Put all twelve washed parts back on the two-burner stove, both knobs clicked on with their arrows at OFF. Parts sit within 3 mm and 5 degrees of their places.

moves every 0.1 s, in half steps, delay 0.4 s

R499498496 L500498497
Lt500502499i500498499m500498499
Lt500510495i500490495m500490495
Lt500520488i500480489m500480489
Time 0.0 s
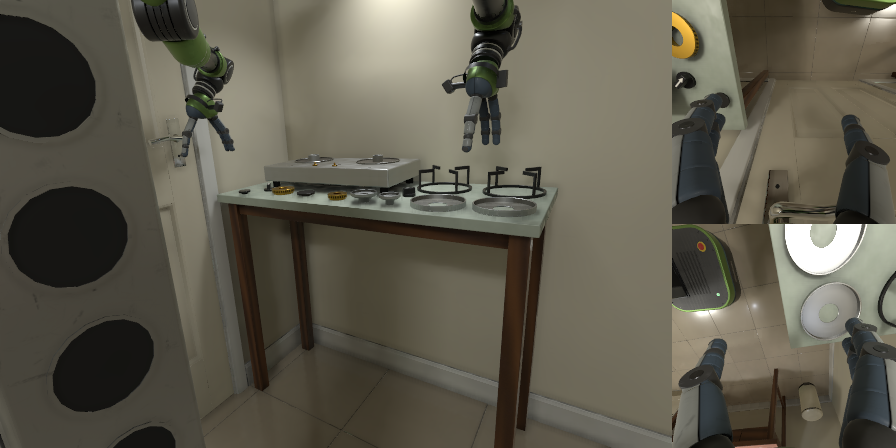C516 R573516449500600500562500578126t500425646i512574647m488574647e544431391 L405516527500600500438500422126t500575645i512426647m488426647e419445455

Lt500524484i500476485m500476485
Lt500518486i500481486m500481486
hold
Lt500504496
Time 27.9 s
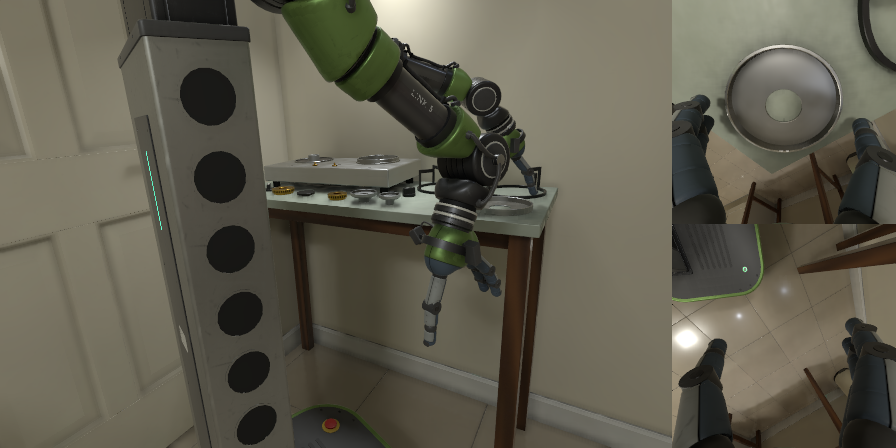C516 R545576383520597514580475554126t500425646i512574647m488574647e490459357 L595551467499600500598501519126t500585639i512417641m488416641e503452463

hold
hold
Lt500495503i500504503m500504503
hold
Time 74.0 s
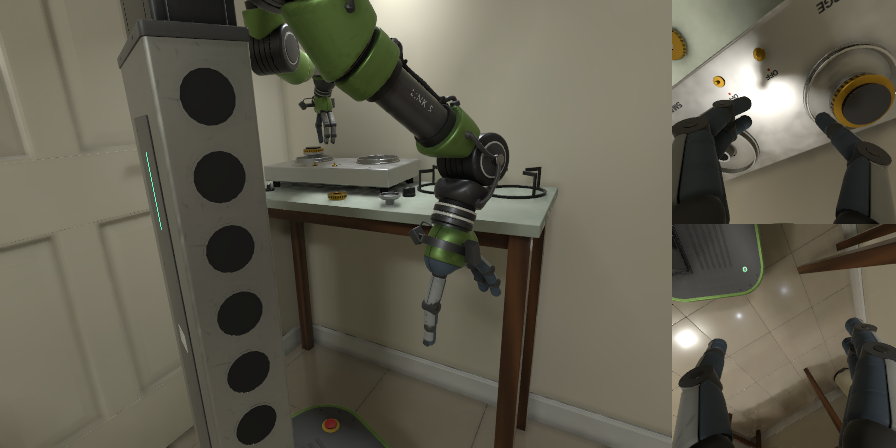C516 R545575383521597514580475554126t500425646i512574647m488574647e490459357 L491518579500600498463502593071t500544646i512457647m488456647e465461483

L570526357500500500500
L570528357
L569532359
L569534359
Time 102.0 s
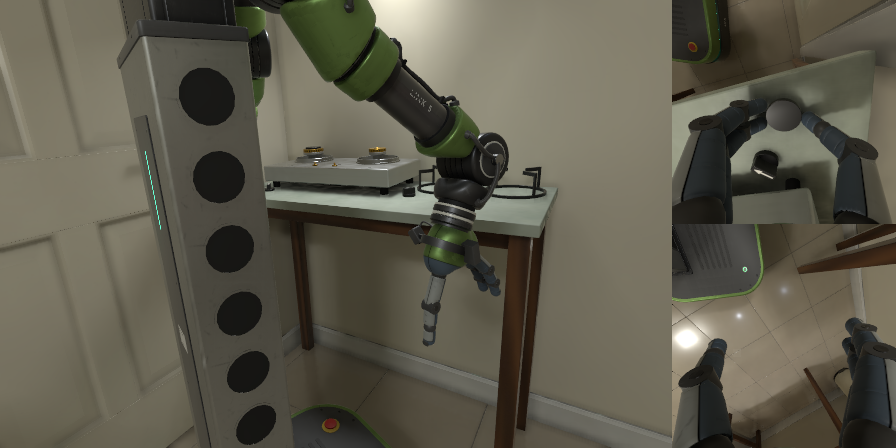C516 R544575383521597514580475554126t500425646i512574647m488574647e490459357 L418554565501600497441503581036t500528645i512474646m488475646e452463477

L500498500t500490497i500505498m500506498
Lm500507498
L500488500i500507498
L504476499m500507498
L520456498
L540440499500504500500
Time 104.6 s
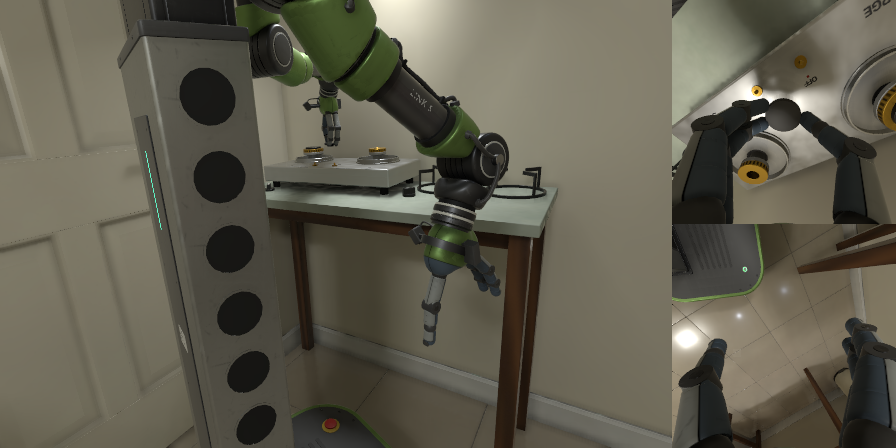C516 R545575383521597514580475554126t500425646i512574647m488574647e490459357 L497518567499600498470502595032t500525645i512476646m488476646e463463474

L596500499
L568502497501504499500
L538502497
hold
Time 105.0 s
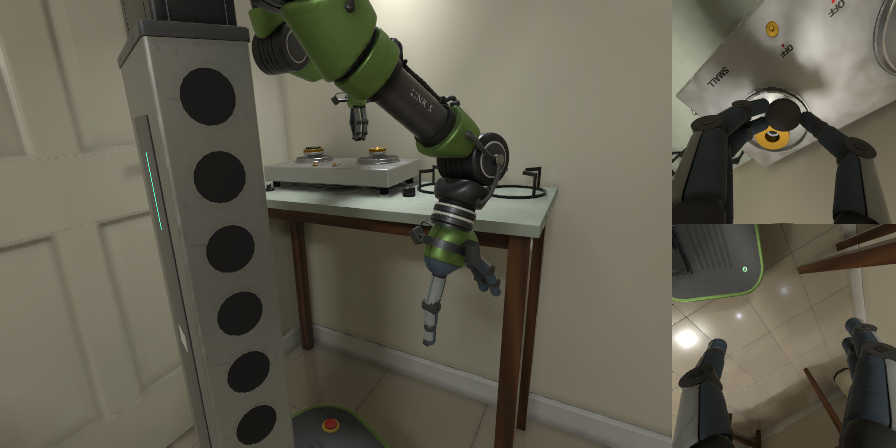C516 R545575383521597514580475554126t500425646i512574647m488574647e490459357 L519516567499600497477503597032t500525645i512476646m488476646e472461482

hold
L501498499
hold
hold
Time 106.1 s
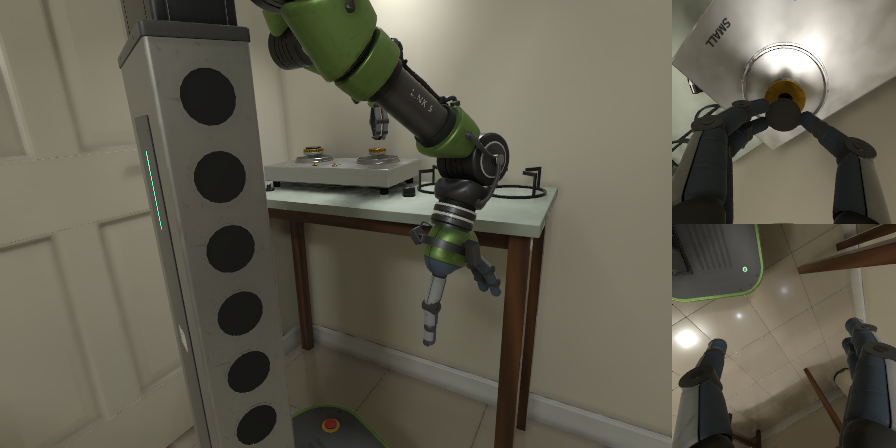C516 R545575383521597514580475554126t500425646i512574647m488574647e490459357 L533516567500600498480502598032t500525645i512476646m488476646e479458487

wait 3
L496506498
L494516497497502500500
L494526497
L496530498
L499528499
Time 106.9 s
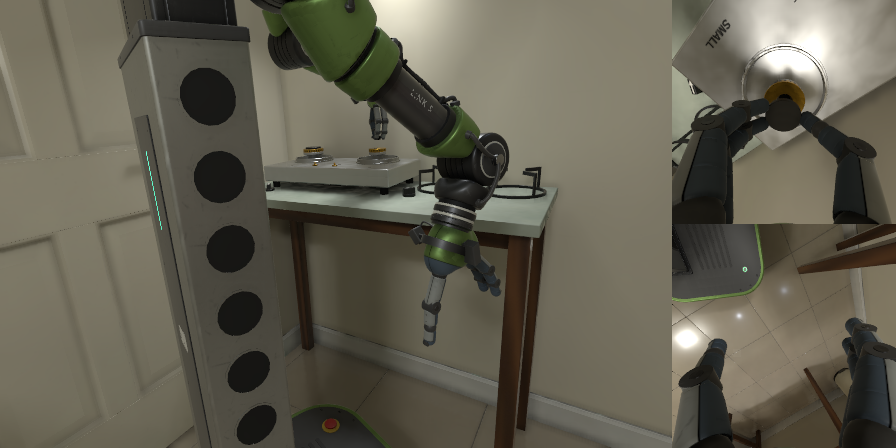C516 R545575383521597514580475554126t500425646i512574647m488574647e490459357 L533516567500600498480502598032t500525645i512476646m488476646e479458487

L499524499
L499516499
L500512497
hold
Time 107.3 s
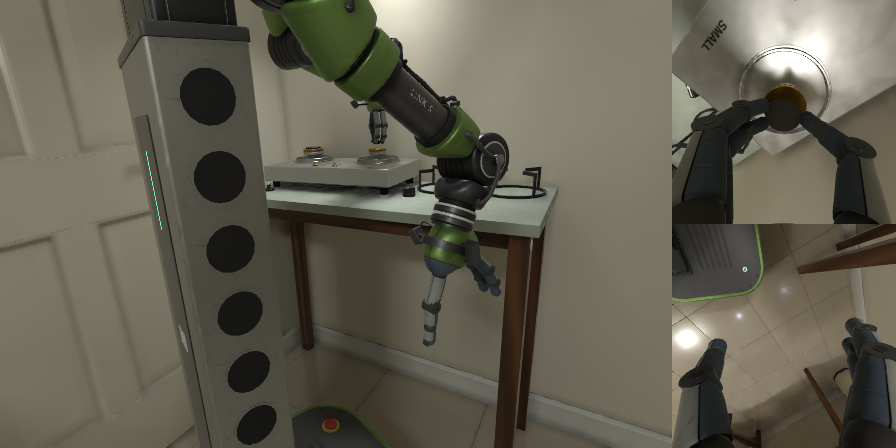C516 R545575383521597514580475554126t500425646i512574647m488574647e490459357 L532520567500600496481504598032t500525645i512476646m488476646e479458487

hold
hold
hold
Lt500496499i500503499m500504499
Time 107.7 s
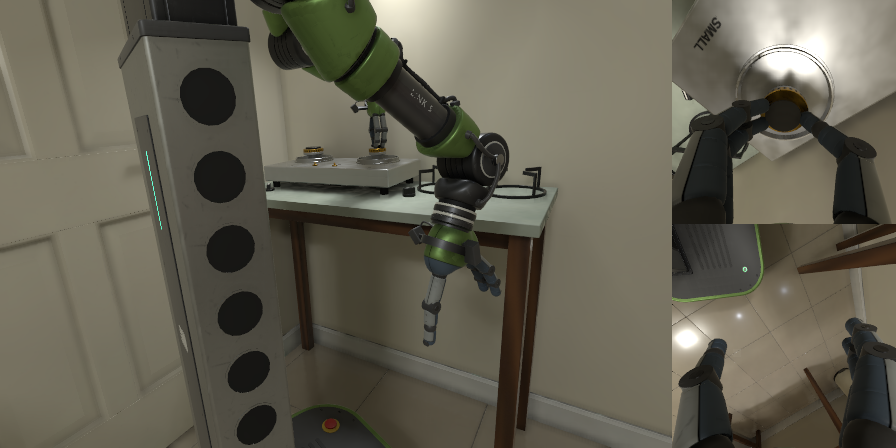C516 R545575383521597514580475554126t500425646i512574647m488574647e490459357 L532523567500600496481503598032t500525644i512476646m488476646e479458487

L499500499t500500501i500501500m500501500
L499494499t500502500i500498500m500498500
L499488499t500503500i500497500m500497500
L499480499t500504500i500496500m500496500
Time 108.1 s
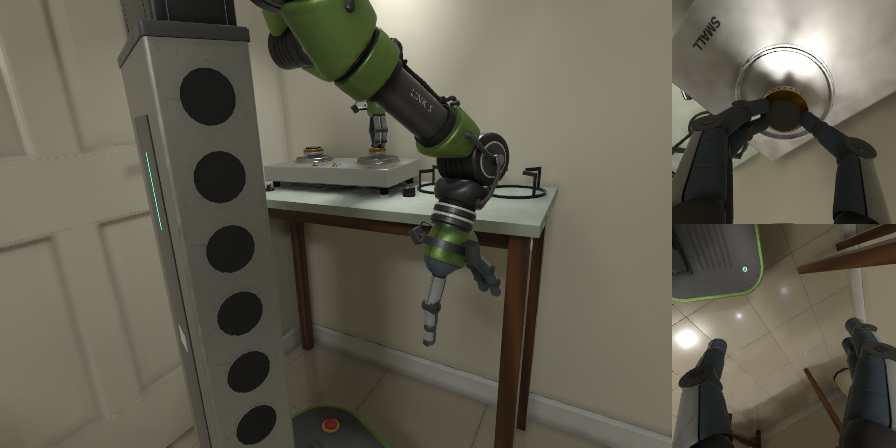C516 R545575383521597514580475554126t500425646i512574647m488574647e490459357 L532523567500600497481503598032t500525644i512476646m488476646e479458487

L499472499t500507500i500493500m500492500
L497470497
L497474497i500495500
L499482499t500502501
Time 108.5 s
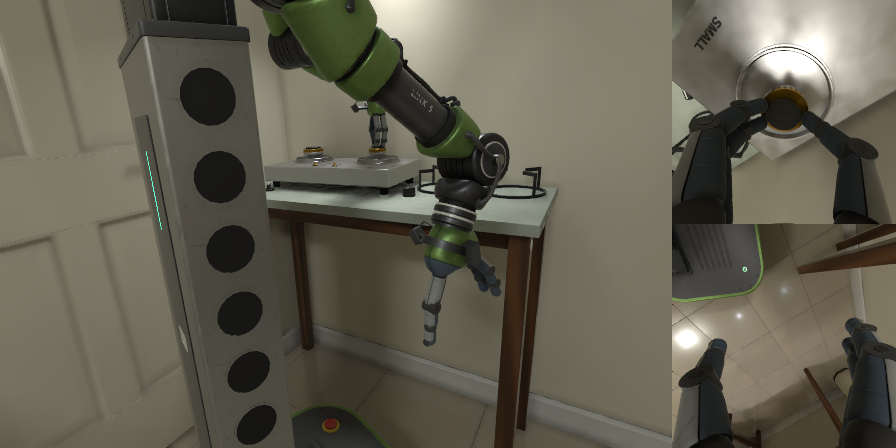C516 R545576383521597514580475554126t500425646i512574647m488574647e490459357 L533522567500600497481503598037t500528645i512473646m488474647e479458487

L499490499
Lm500499500
hold
hold
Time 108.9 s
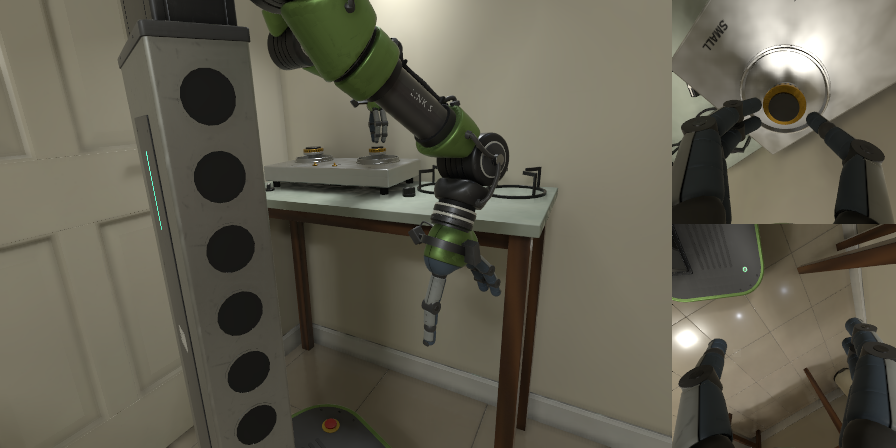C516 R545575383521597514580475554126t500425646i512574647m488574647e490459357 L532518567500600497481503598050t500534645i512467646m488467647e479458487

L505490482t500491500i500508501m500508500
L512484459t500498500i500500501m500501500
L523482427499500499500t500495499i500504500m500504500
L530486399497500500500t500494500i500506500m500505500
L539498377496502498500t500495500i500506500m500505500
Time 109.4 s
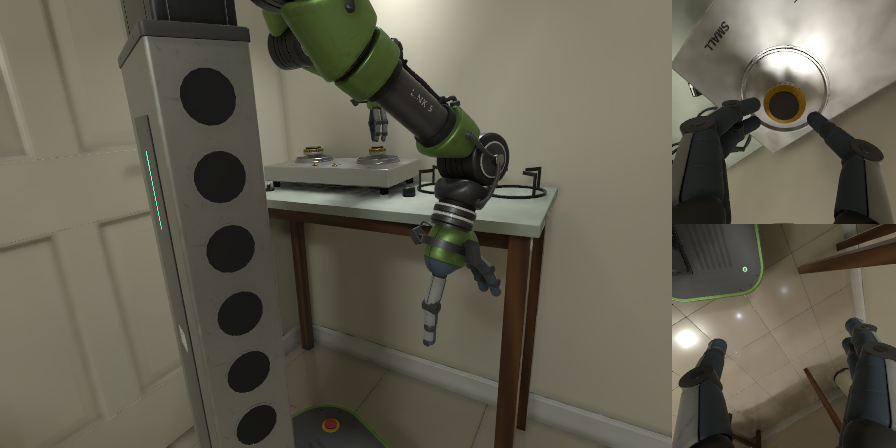C516 R545575383521597514580475554126t500425646i512574647m488574647e490459357 L532517567500600496481504598051t500535646i512466646m488466647e479458487

L543512366494502500500t500495500i500505500m500505500
L544530362493502498500t500499500i500501500m500501500
L541546365t500496499i500503499m500503499
L540564372493500498500t500498500i500503500m500503500
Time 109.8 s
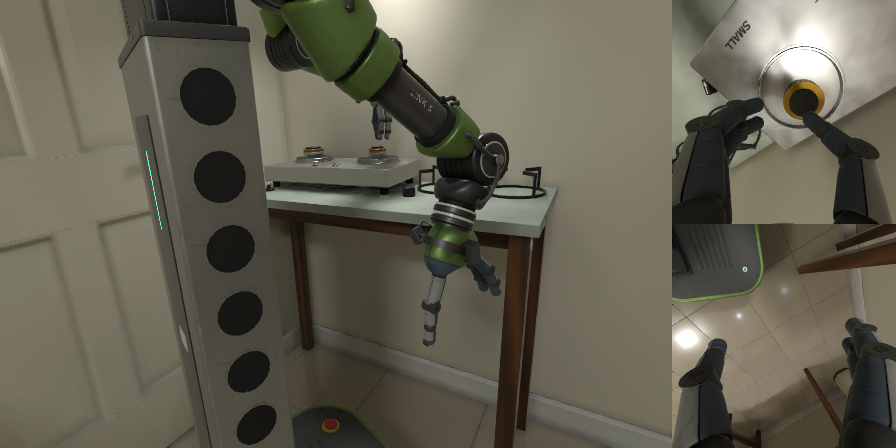C516 R545575383521597514580475554126t500425646i512574647m488574647e490459357 L535515559500600496481504598040t500529645i512471647m488471647e477460483

L537578380493502498500t500497499i500503499
L530588399t500494498i500505499m500504499
L523590419t500501500i500501500m500501500
L515578445496500498500t500502501i500499501
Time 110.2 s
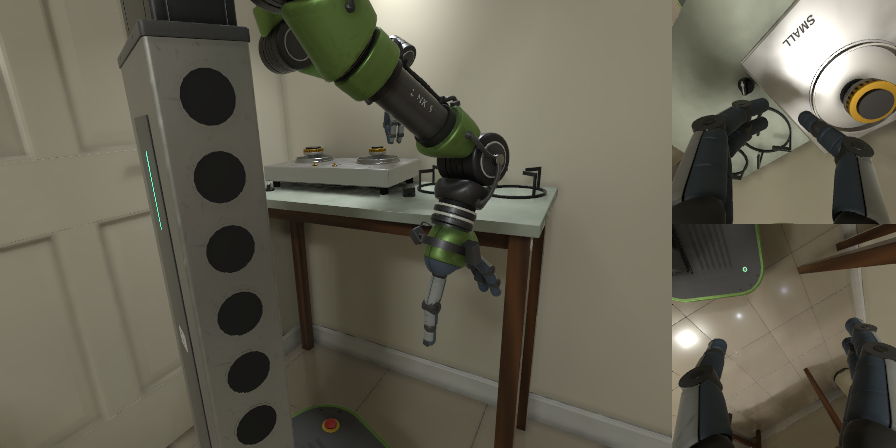C516 R545575383521597514580475554126t500425646i512574647m488574647e490459357 L542519538501600494482506598032t500524645i512476647m488475646e475462475

L509560465
L504536480
hold
L499506496
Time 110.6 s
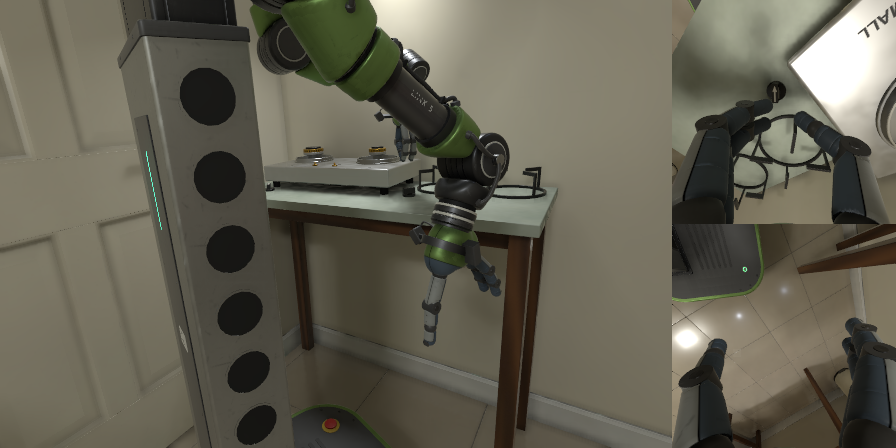C516 R545575383521597514580475554126t500425646i512574647m488574647e490459357 L548532522501600491483509598023t500520644i512480646m488479646e474462471

hold
hold
hold
hold
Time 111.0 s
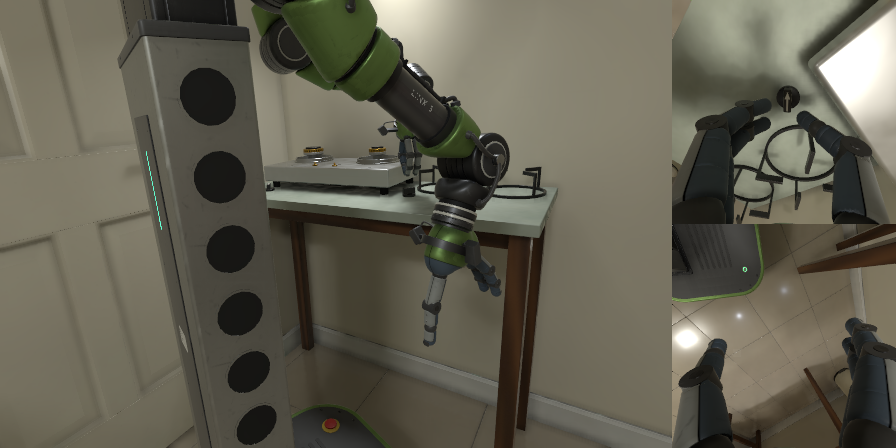C516 R545575383521597514580475554126t500425646i512574647m488574647e490459357 L549539517501599490483510598028t500523645i512478647m488478646e475462471

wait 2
L500514500
L500532500501498499500
L501550501
L500558500
L500552500
L499540499
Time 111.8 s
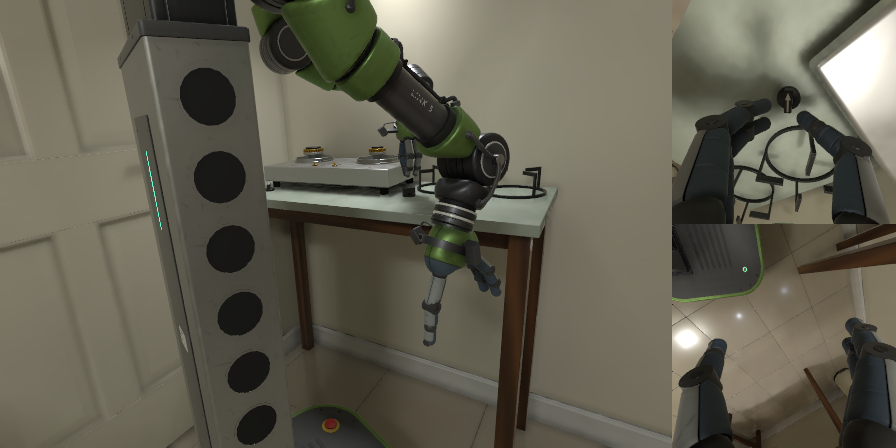C516 R545575383521597514580475554126t500425646i512574647m488574647e490459357 L549540517501599489483511598028t500523645i512478647m488478646e475462471

hold
hold
L497504500
hold
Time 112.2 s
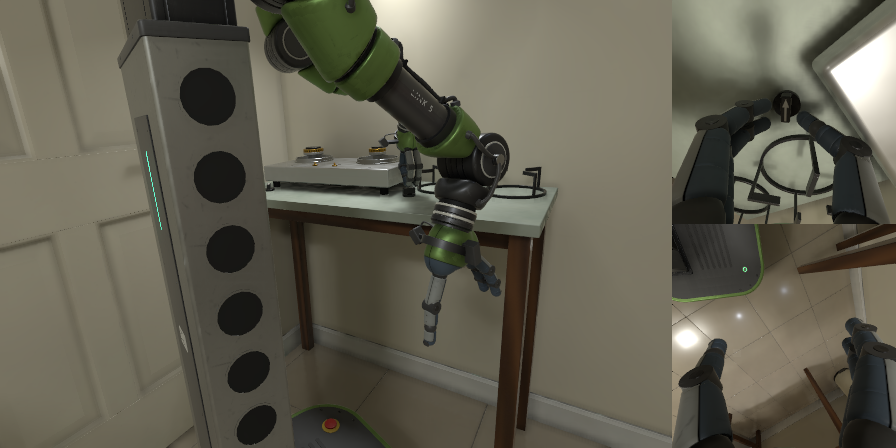C516 R545575383521597514580475554126t500425646i512574647m488574647e490459357 L550548517502599490482510598028t500523645i512478647m488478646e478461472

hold
hold
hold
hold
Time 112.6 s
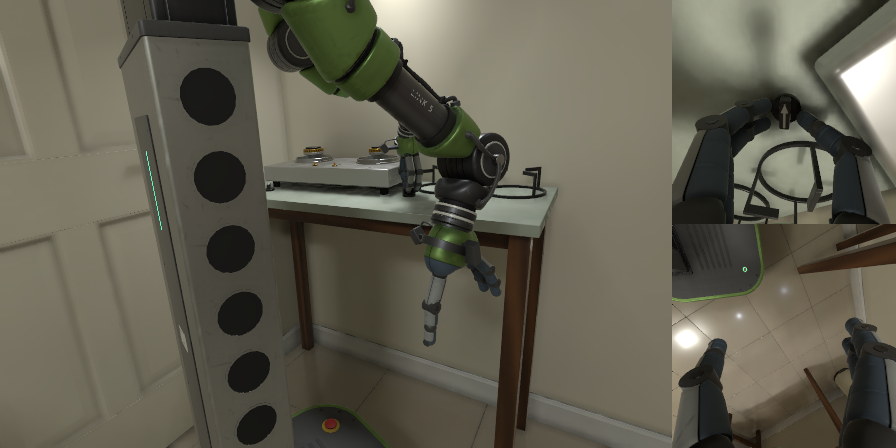C516 R545575383521597514580475554126t500425646i512574647m488574647e490459357 L550551517502599490482510598028t500523645i512478647m488478646e479461472

Lt500495500i500506500m500504500
hold
Lt500495500i500506500m500504500
Lt500495500i500506500m500504500
Lt500495500i500506500m500504500
Lt500495500i500506500m500504500
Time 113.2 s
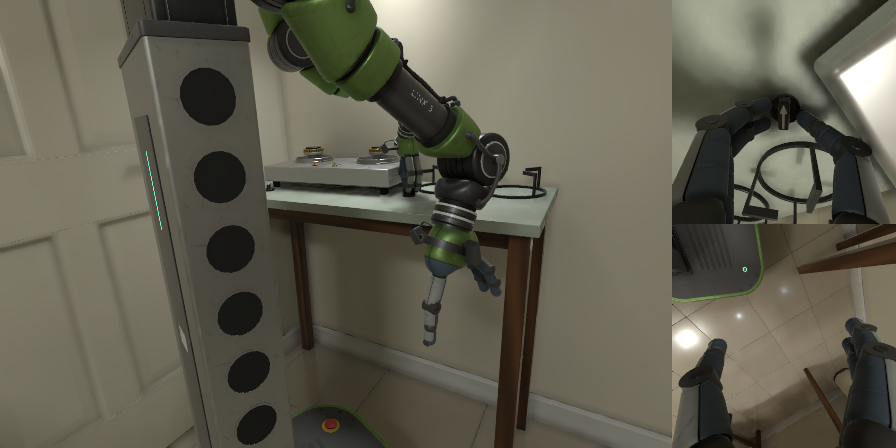C516 R545575383521597514580475554126t500425646i512574647m488574647e490459357 L550551518502599490482510598026t500522645i512479647m488479646e479461472

Lt500495500i500506499m500504500
Lt500501500i500501499m500504500
Lt500499499i500502499m500501500
Lt500490496i500509497m500506498
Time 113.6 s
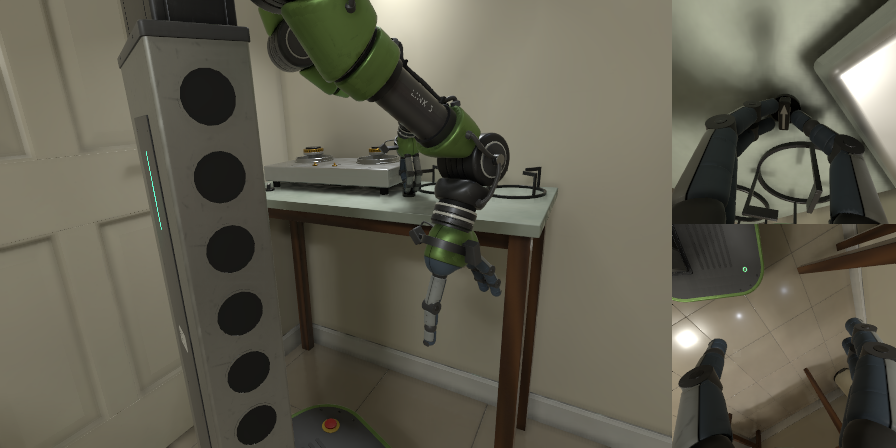C516 R545575383521597514580475554126t500425646i512574647m488574647e490459357 L550551518502599490482510598013t500515645i512486647m488484646e479461472

Lt500481491i500515494m500511495
Lt500476487i500519491m500516492
L499492499t500478488
L499482499501498499500t500479489i500519491m500516493
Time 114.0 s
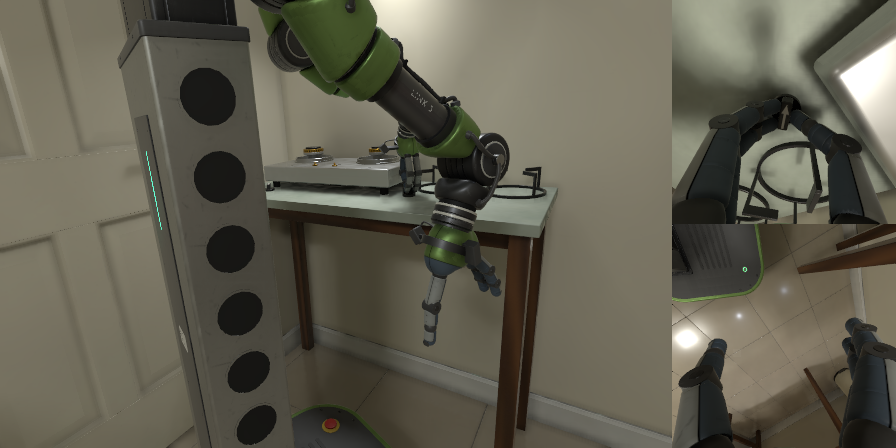C516 R545575383521597514580475554126t500425646i512574647m488574647e490459357 L550551517502599490482510598010t500515646i512488647m488487647e479461472

L496466498503486494500
L494446500506468489500
L490432501508446482500
L484422504508428479500
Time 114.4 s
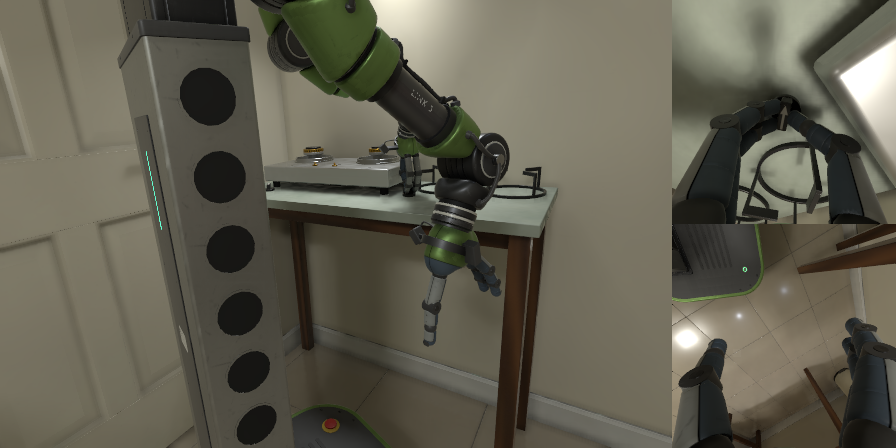C516 R545575383521597514580475554126t500425646i512574647m488574647e490459357 L550551518502599490482510598006t500511644i512489647m488487646e479461472

L478420506507414478500
L473424512501406477500
L468432516498404477500
L462442518495404477500
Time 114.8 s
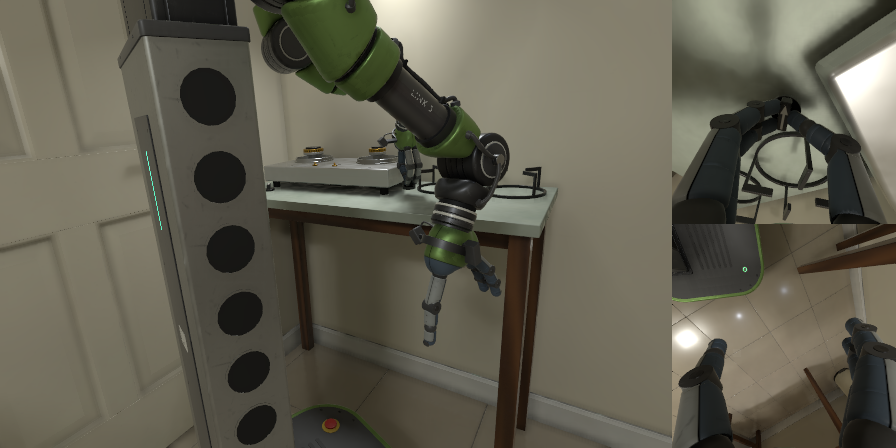C516 R545575383521597514580475554126t500425646i512574647m488574647e490459357 L549545518508599493469509595006t500511644i512489647m488487646e475462471

L461450519494404476500
L457456521494402476500
L454464523493402474500
L452470525491402473500
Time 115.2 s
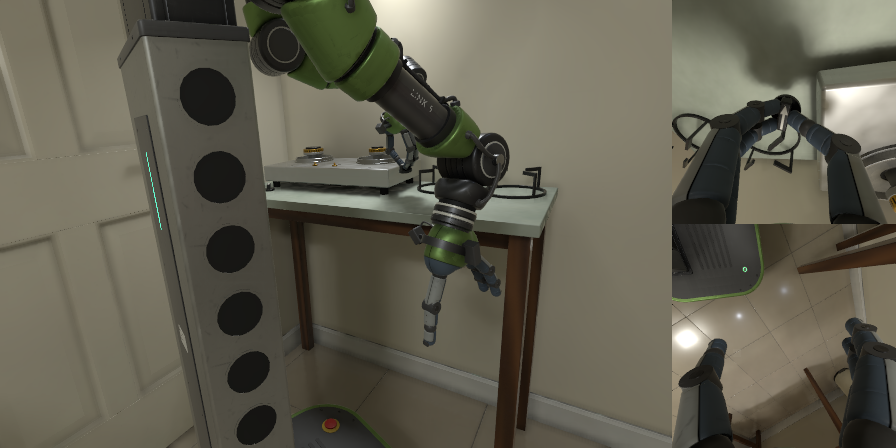C516 R545575383521597514580475554126t500425646i512574647m488574647e490459357 L546533519522598502431514571006t500511644i512489647m488487646e469463468

L451476526490404471500
L451480526490404471500
L449484527488404473500
L449486527487404471500
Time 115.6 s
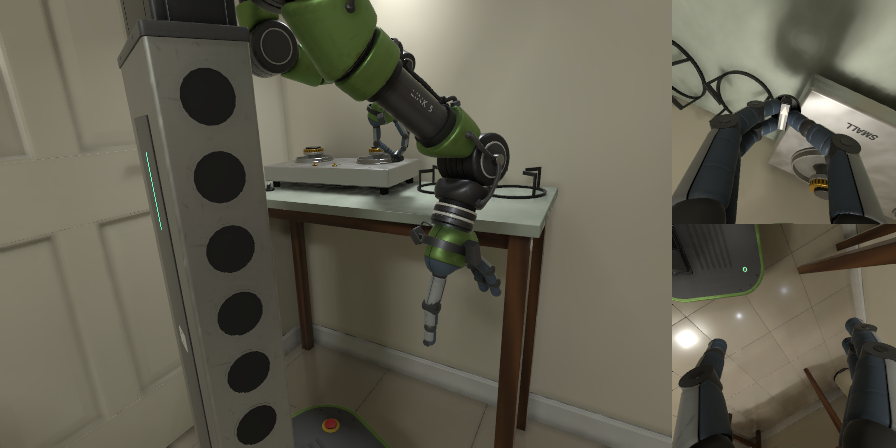C516 R545575383521597514580475554126t500425646i512574647m488574647e490459357 L540526523531594513407526527006t500511644i512489647m488487646e465464467

L449490527486404472500t500480490i500520490
L449492527483404475500
L449494527480404478500
L449496527478404479500
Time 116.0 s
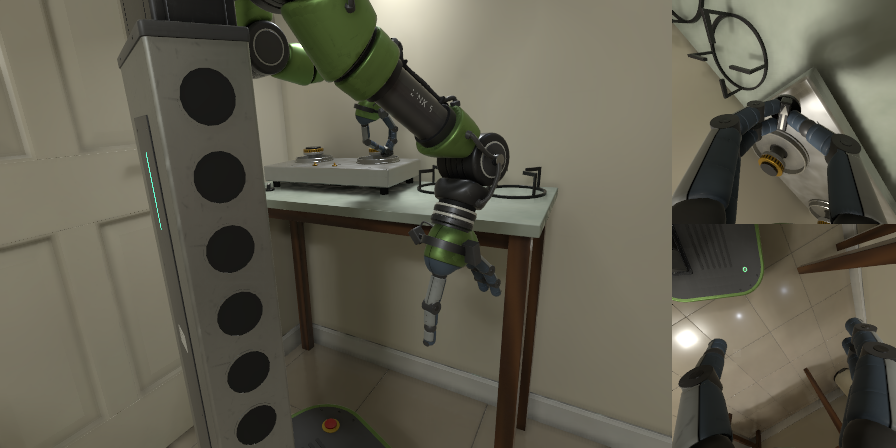C516 R545575383521597514580475554126t500425646i512574647m488574647e490459357 L533522527535590526412541477006t500511644i512489647m488487646e460464465

L449498530475404482500
L449498530474404486500
L449498533472404487500
L449500533471404492500
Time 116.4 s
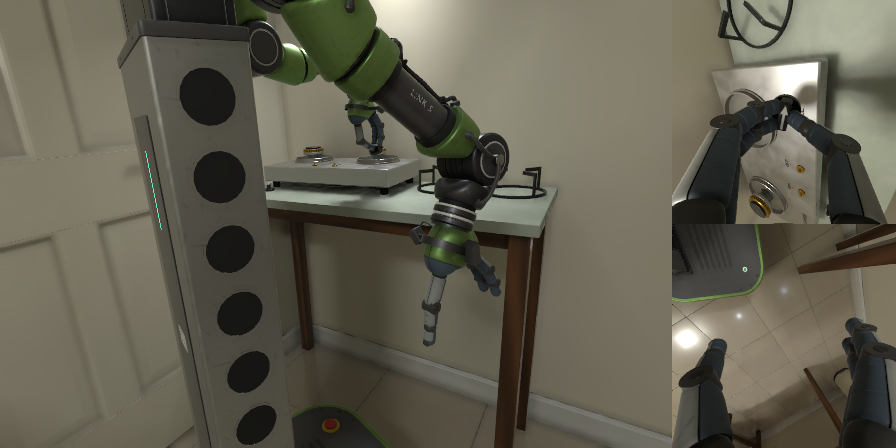C516 R545575383521597514580475554126t500425646i512574647m488574647e490459357 L525521532532588535442548434006t500511644i512489647m488487646e457464463

L446500533469404493500
L443502536471404494500
L440500538470404497500
L437500541472404499500
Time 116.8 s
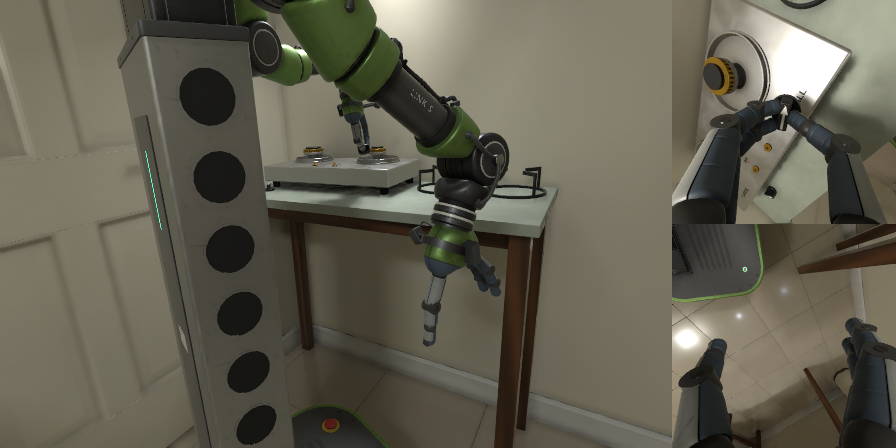C516 R545575383521597514580475554126t500425646i512574647m488574647e490459357 L517521537520591537487540409006t500511644i512489647m488487646e457464463

L434500541472408502500
L433498542471414504500
L440496538473430506500
L450494532478446506500m500517492
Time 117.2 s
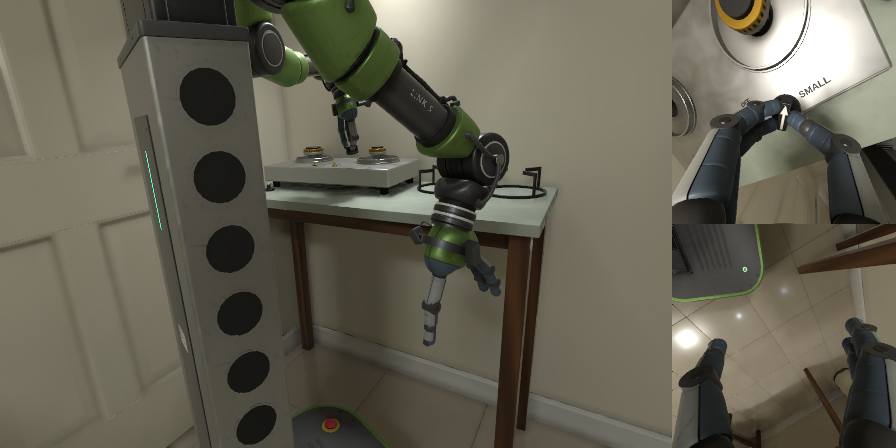C516 R545575383521597514580475554126t500425646i512574647m488574647e490459357 L509521543506596529536525410006t500511644i512489647m488487646e459464466

L465494521486466505500
L480494510
L490496504496492501500
hold
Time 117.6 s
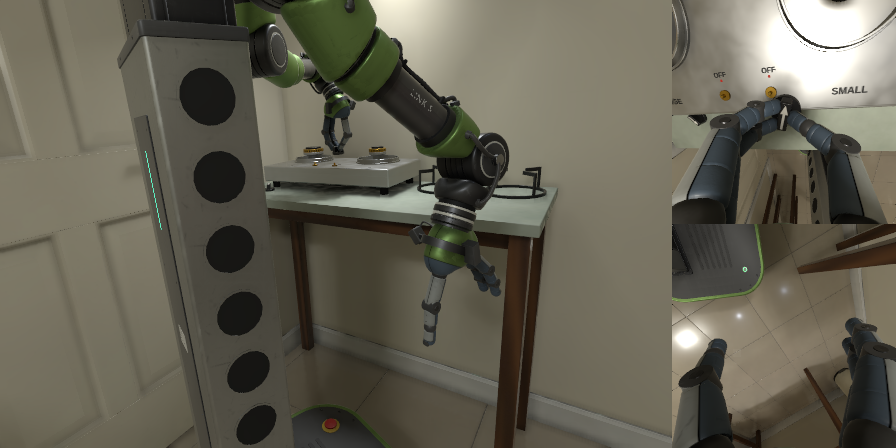C516 R545575383521597514580475554126t500425646i512574647m488574647e490459357 L498521549495599514573513433006t500511644i512489647m488487646e460464471

hold
hold
hold
hold
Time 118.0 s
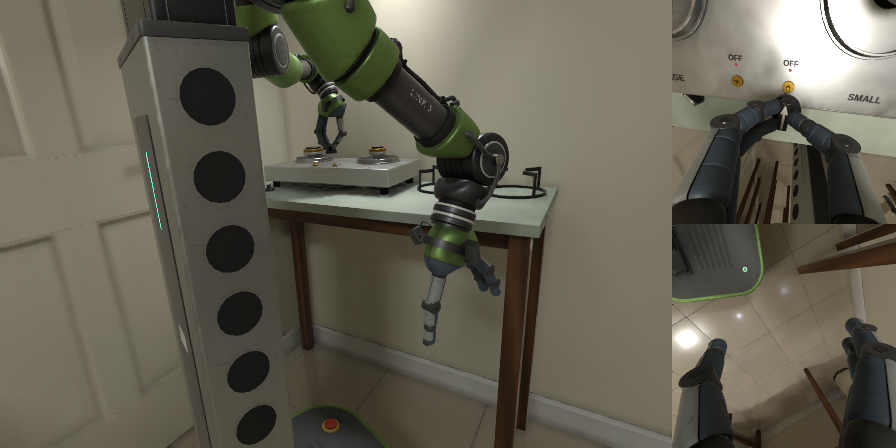C516 R545575383521597514580475554126t500425646i512574647m488574647e490459357 L494521552491599506582511444006t500511644i512489647m488487646e461463475

Lt500481491
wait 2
L505506509501494501500
L513516518503488503500
L515526522504486504500
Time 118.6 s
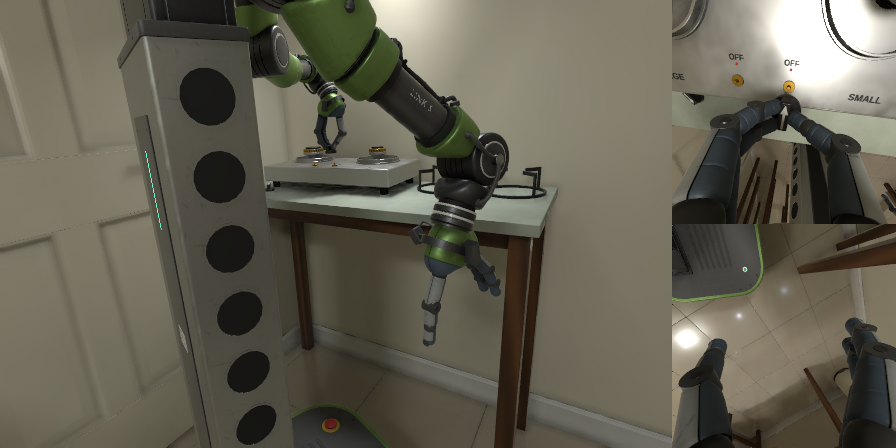C516 R545575383521597514580475554126t500425646i512574647m488574647e490459357 L494521552491599505583510445006t500512644i512489647m488488646e461463475

L512532516504488502500
L505530509
L503526503
L500520500
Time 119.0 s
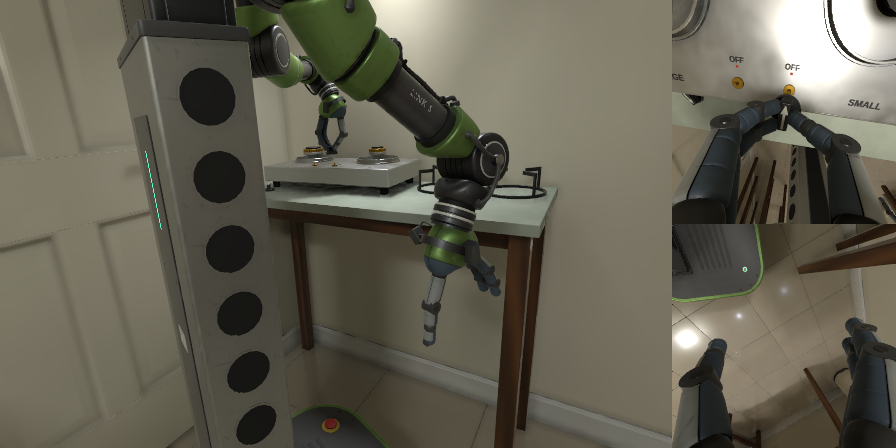C516 R545575383521597514580475554126t500425646i512574647m488574647e490459357 L495522553490599506584511447006t500512644i512490647m488488646e461463476

L499516499
L499514499
L499512499
L499512499
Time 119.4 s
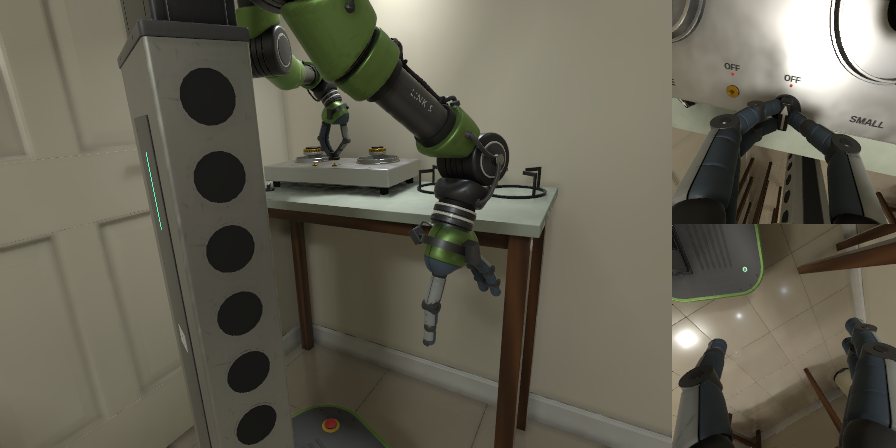C516 R545575383521597514580475554126t500425646i512574647m488574647e490459357 L496527555489599507586513451006t500512644i512490647m488488646e462463478

L500510497
hold
hold
L499500499
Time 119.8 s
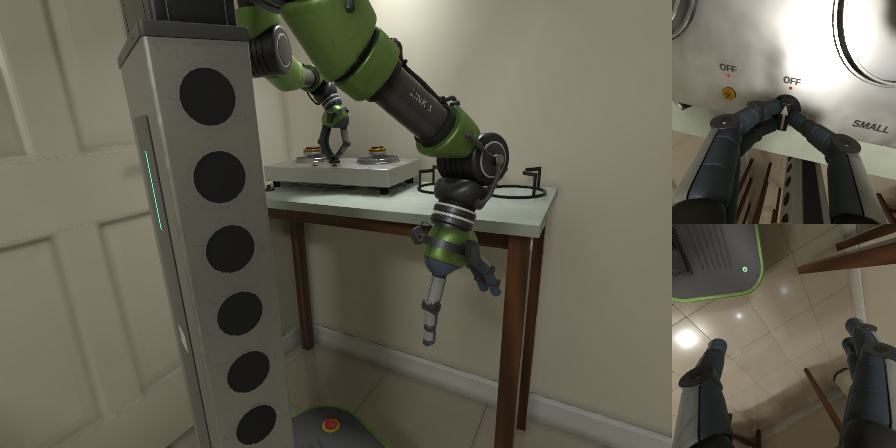C516 R545575383521597514580475554126t500425646i512574647m488574647e490459357 L496529555489599507586513451006t500512644i512490647m488488646e462463478

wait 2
L499508499
L499516499
L499524499
L499532499
L499538499t500479490i500519492m500516494
L497544500499500501500
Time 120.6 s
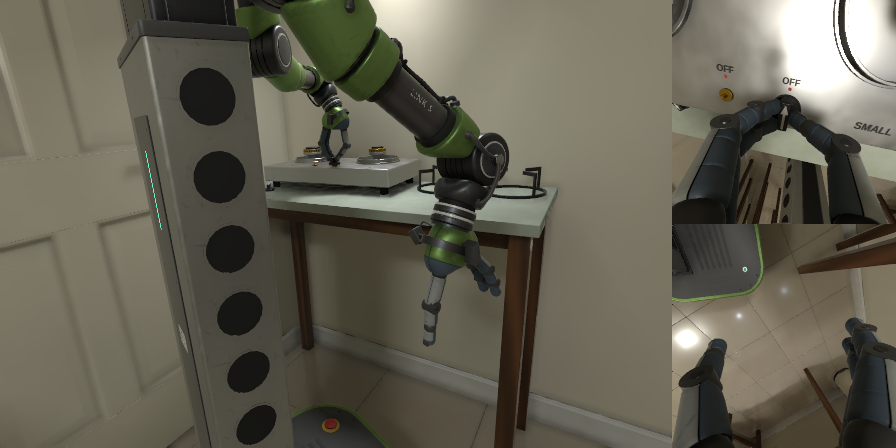C516 R545575383521597514580475554126t500425646i512574647m488574647e490459357 L496530555489599507586513451006t500512644i512490646m488488646e462463478

L497544500
hold
L496530501
L496518501
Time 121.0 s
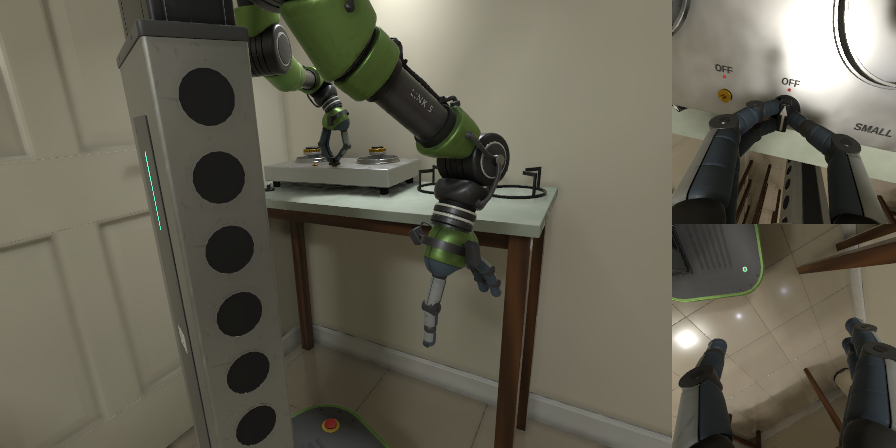C516 R544576382521597514580475554126t500425646i512574647m488574647e491458357 L496531555490599508586513451005t500511644i512489646m488487645e462462478

L496510501
L496504501
L494502500
hold
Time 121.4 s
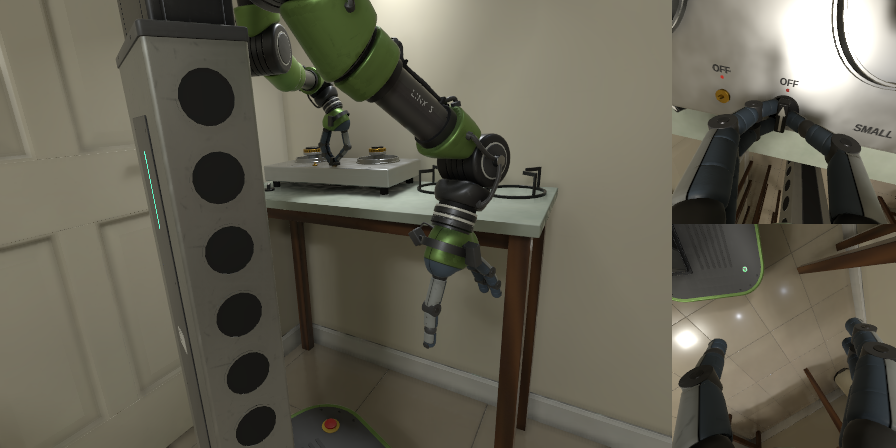C516 R544576382521597514580475554126t500425646i512574647m488574647e491459357 L497531555490599508586513451005t500509642i512488647m488486646e462462479

hold
L497504500
hold
hold
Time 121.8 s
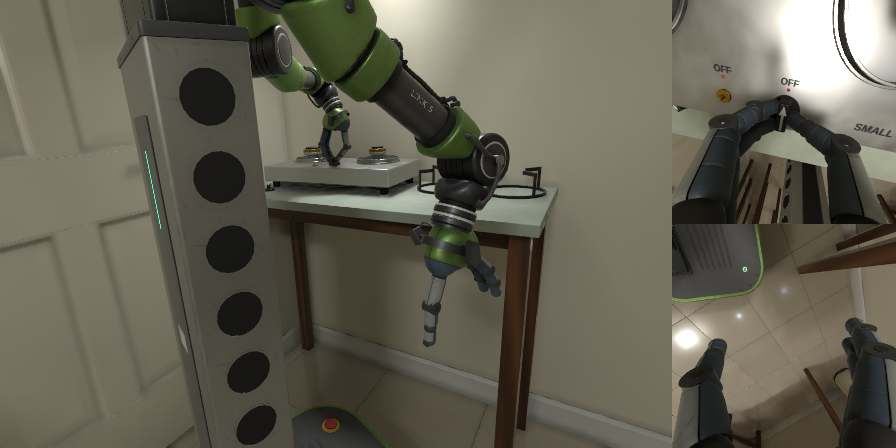C516 R545576383521597514580475554126t500425646i512574647m488574647e490459357 L497531555489599507586513451006t500510643i512488647m488486646e462463478

L497500500
L497496500
hold
L497496500
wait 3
L497494500t500489495i500510496m500508497
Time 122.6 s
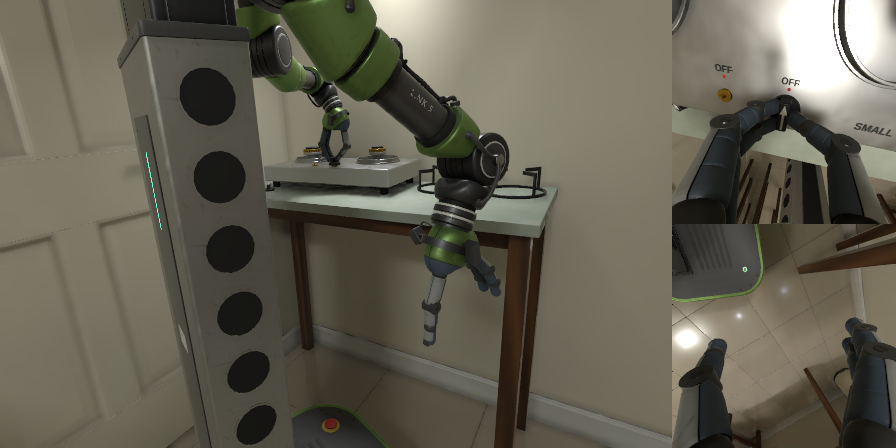C516 R545575383521597514580475554126t500425646i512574647m488574647e490459357 L496531555489599507586513451006t500511644i512489647m488487646e462463478

L497490500t500500499i500501500m500501500
L497476500t500501500i500499500m500499500
L490460501500498500500t500502500i500497500m500497500
L463450510500494500500t500502500i500496500m500496500
L428450519500490500500t500508500i500490500m500492500
L395464531500484500500t500509501i500490500m500493500
L374478537499480499500i500493499
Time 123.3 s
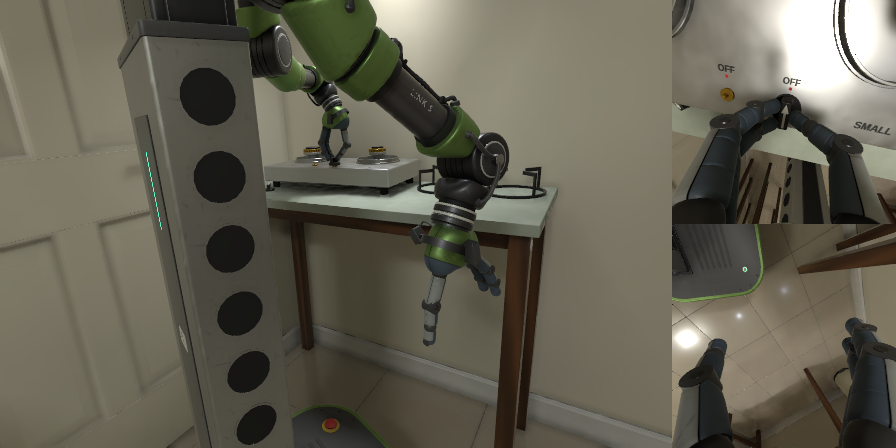C516 R545575383521597514580475554126t500425646i512574647m488574647e490459357 L496529555489599507586513451010t500514645i512488648m488486647e462463478

L364494541499476499500
L359504542499474499500t500502500
L359516542500472500500
L361526540500472500500t500501500
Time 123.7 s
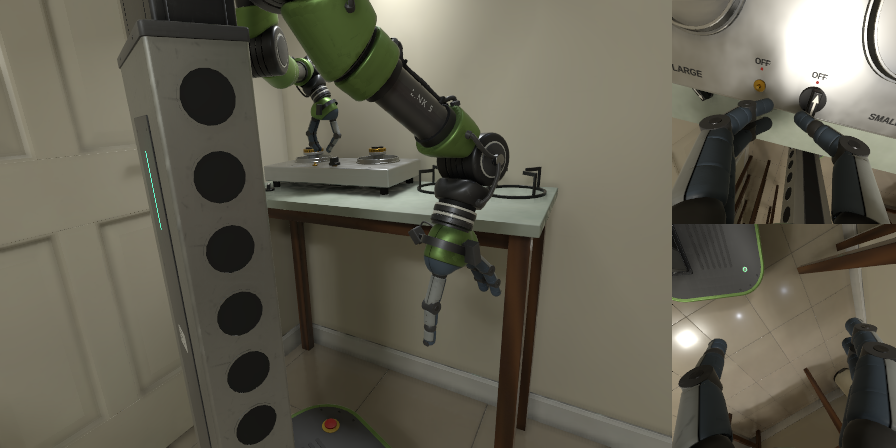C516 R545575383521597514580475554126t500425646i512574647m488574647e490459357 L486522559489599506589512456025t500521645i512479647m488479647e460463478

L362538539500472500500
L369550538500474500500
L385562532500478500500
L407568526500482500500
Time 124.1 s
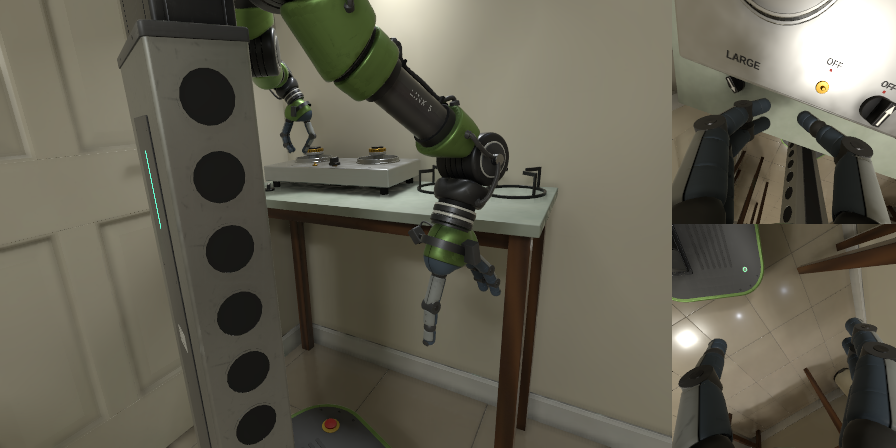C516 R544575383521597514580475554126t500425646i512574647m488574647e490459357 L464523565490599504594511469029t500524645i512477647m488477647e457462482

L434562517500488500500
L460550510501492501500
L480532505
L492516500
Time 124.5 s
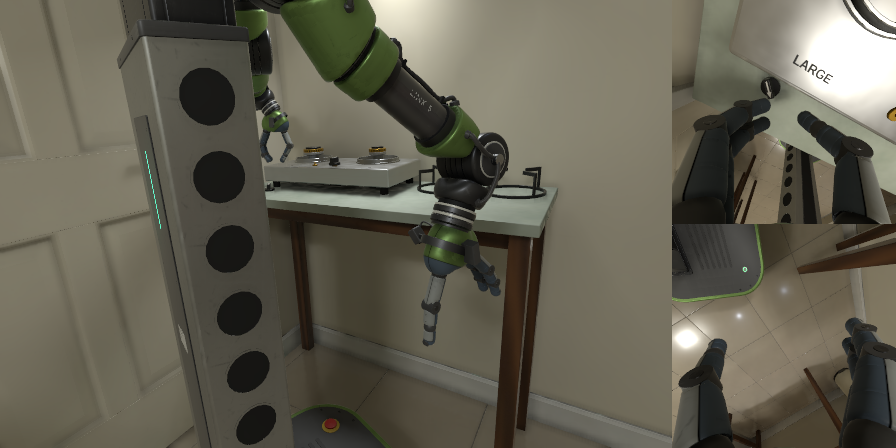C516 R544575383521597514580475554126t500425646i512574647m488574647e490459357 L445531571490600502598510482029t500524645i512477647m488477647e452460489

hold
hold
hold
hold
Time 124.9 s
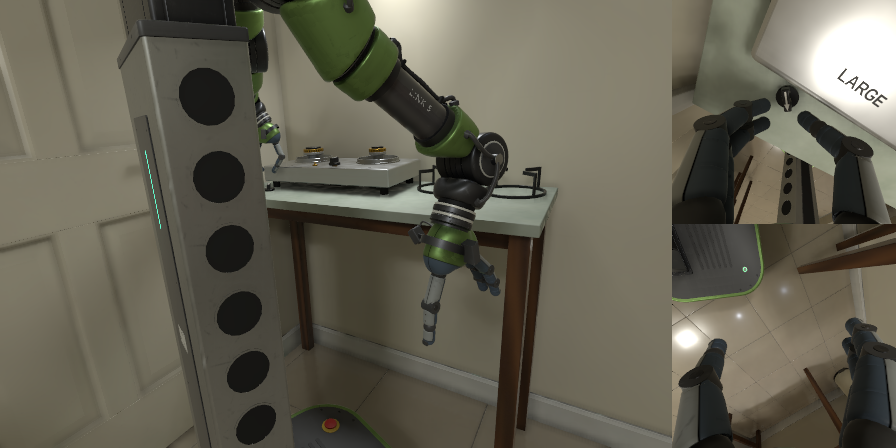C516 R544575383521597514580475554126t500425646i512574647m488574647e490459357 L438539573490599501599510486029t500524645i512477647m488477647e448458495

hold
hold
L503498497
hold
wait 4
